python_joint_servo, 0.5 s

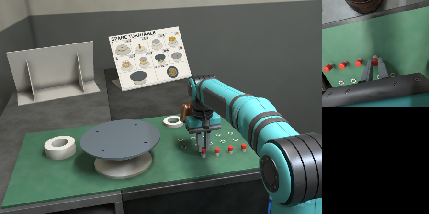R joints 9 2 97 0 81 0, 671 -94 48, 0 0 -100, 15 99 0, 15. Camera -316 416 701, 86 -31 -41, -37 -93 -5
arm.servo_j([0.153, 0.034, 1.689, 0.001, 1.415, -0.006])
arm.gripper.move(0.015)

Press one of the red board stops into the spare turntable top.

arm.servo_j([0.098, 0.059, 1.488, 0.001, 1.592, 0.050])
arm.gripper.move(0.000)
